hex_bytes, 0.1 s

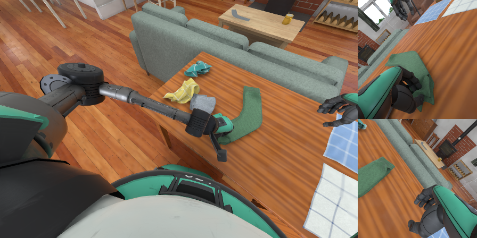R 501 381 203, 0 100 1, 26 -1 97, 40, tips 15 19 124, 21 74 125, 4 74 125, -12 75 121, -28 77 109. L 153 481 176, 6 100 2, -91 6 -41, 13, tips 16 -35 123, 21 -63 124, 4 -64 125, -12 -60 121, -28 -62 109. Base. Head 15 55. Camera 1277, -3 88 47, 100 3 0

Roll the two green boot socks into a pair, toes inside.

80080080080080080096B80080080080080080080080080080080080080080080080780680F800800800FFF800800800800800800800800800800800800800800800800800800800800
